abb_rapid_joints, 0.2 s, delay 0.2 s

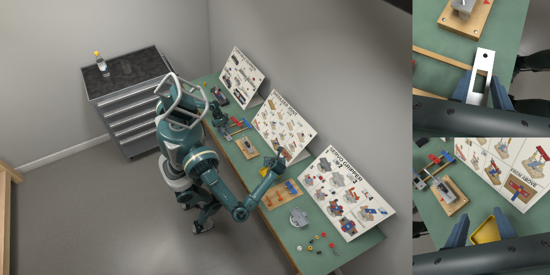R joints 19 46 -2 110 -98 84 -35, 468 -255 145, 35 62 -70, 87 -50 -1, 45. L joints 19 49 -37 123 -108 69 -35, 358 117 31, 9 -60 -79, -99 -13 0, 35. Torso joints 422. Base. Camera -142 -837 1427, 21 56 -80, 90 -43 -6
T_ROB_R: MoveAbsJ [19.1,46.1,-2.3,109.9,-97.8,84.4,-34.7], vmax, fine, tool0;
T_ROB_R: g_MoveTo 45.1;
T_ROB_L: MoveAbsJ [18.7,49.0,-37.0,122.7,-108.1,69.4,-35.4], vmax, fine, tool0;
T_ROB_L: g_MoveTo 34.8;
Set_torso [422.4];
Set_base [0.0,0.0,0.0];

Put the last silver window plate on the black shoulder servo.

T_ROB_R: MoveAbsJ [19.1,46.1,-2.3,109.9,-97.8,84.4,-34.8], vmax, fine, tool0;
T_ROB_L: MoveAbsJ [27.1,45.5,-37.3,125.8,-106.1,77.0,-28.1], vmax, fine, tool0;
T_ROB_L: g_MoveTo 0.0;
Set_base [-0.2,-0.1,0.0];
